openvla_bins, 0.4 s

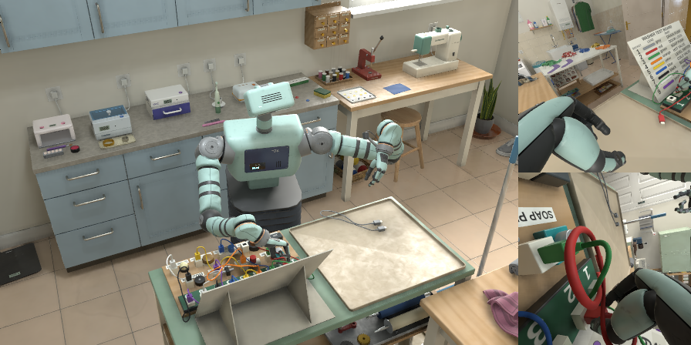R 88 322 1796, 29 95 10, 90 -31 30, 3, tips 10 29 103, 13 52 105, 6 38 53. L 407 31 1897, -48 78 41, -16 -54 83, 16, tips 13 -19 105, 12 -59 105, 5 -36 62. Base. Camera 1320, -2 -84 -55

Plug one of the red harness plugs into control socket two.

128 119 125 128 128 128 0 125 113 138 124 142 139 128 128 128 128 129 128 128 128 128 51 128 128 128 128 128 128 128 128 128 128 128 128
